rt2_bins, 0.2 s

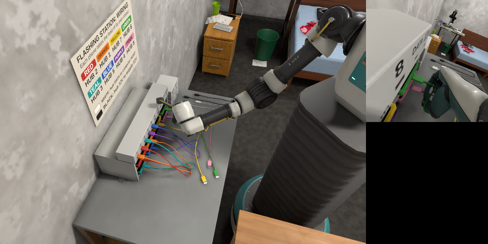R 456 -468 833, 21 -22 -95, -74 -67 -1, 0, tips 17 38 108, 20 50 108, 7 46 63, -10 43 55, -23 42 50. Base. Camera 811 270 1768, -31 -57 -76, -88 47 0

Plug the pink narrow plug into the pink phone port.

0 130 127 128 128 128 128 255 129 129 127 129 127 127 128 128 128 128 128 128 128 128 128 128 128 128
